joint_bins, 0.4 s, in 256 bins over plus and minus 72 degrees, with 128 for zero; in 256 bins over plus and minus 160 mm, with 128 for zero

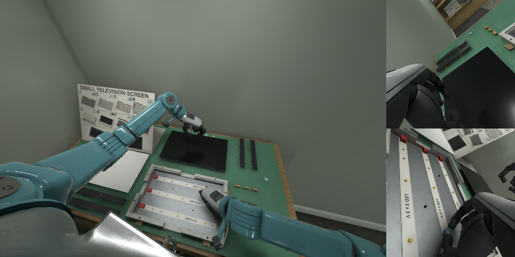R joints 55 20 -98 111 18 -54 49, 318 64 12, 3 5 -100, 54 84 6, 5, tips 18 33 106, 19 60 108, 7 45 63. L joints 47 31 -28 72 74 -76 -54, 555 231 96, 2 -5 -100, -42 91 -6, 11, tips 18 -28 106, 18 -66 108, 6 -43 74. Torso joints 358. Base. Head 25 44. Camera 125 35 598, 65 31 -69, 43 -90 0

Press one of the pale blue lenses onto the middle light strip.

129 128 127 128 128 128 129 0 128 128 128 128 128 128 128 128 128 128 128 128 128 128 128 128 30 128 128 128 128 128 128 128 128 128 127 128 128 128 128 128
